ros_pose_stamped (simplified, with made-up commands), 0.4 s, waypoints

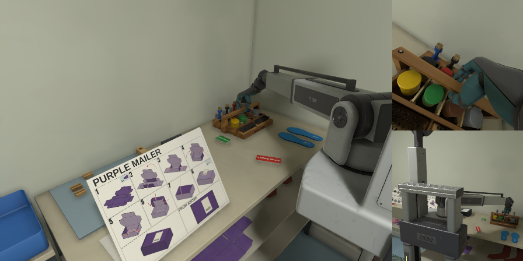R 743 -420 100, 0 14 -99, 100 -3 -1, 35, tips 15 23 121, 24 73 123, 7 72 122, -8 30 75, -17 31 66. Base. Camera -59 725 675, 64 -61 -46, -70 -71 -2
pose: {position: {x: 0.7434, y: -0.4204, z: 0.1000}, orientation: {x: -0.716, y: -0.695, z: -0.047, w: 0.050}}
gripper: {position: 0.0347}
thumb: {thumb_x: 0.0148, thumb_y: 0.0229, thumb_z: 0.1215}
index: {index_x: 0.0237, index_y: 0.0726, index_z: 0.1231}
middle: {middle_x: 0.0065, middle_y: 0.0724, middle_z: 0.1224}
ring: {ring_x: -0.0084, ring_y: 0.0304, ring_z: 0.0754}
little: {little_x: -0.0174, little_y: 0.0309, little_z: 0.0664}
base: {forward: 0.0000, left: 0.0000, turn_left: 0.000}

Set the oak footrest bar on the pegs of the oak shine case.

pose: {position: {x: 0.7363, y: -0.4134, z: 0.1400}, orientation: {x: -0.716, y: -0.695, z: -0.047, w: 0.042}}
gripper: {position: 0.0348}
thumb: {thumb_x: 0.0150, thumb_y: 0.0233, thumb_z: 0.1215}
index: {index_x: 0.0239, index_y: 0.0727, index_z: 0.1230}
middle: {middle_x: 0.0065, middle_y: 0.0721, middle_z: 0.1223}
ring: {ring_x: -0.0088, ring_y: 0.0316, ring_z: 0.0777}
little: {little_x: -0.0173, little_y: 0.0318, little_z: 0.0691}
base: {forward: 0.0001, left: 0.0003, turn_left: 0.000}
